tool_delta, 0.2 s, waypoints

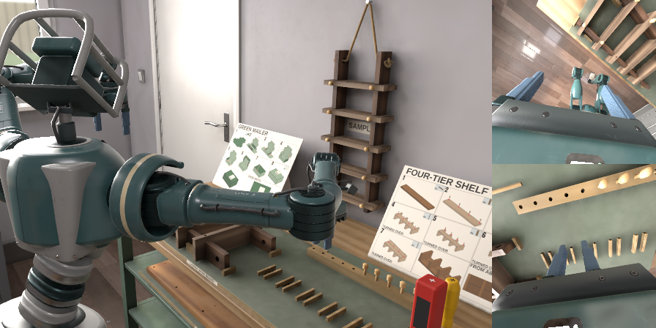R 200 512 1028, 0 100 0, 62 0 -78, 28. L -431 287 1373, 0 100 0, 88 0 -47, 110. Base. Camera 643, 0 28 96, 100 0 0

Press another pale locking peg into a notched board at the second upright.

R500499500500500500500 L501499500500500500500 B490485500
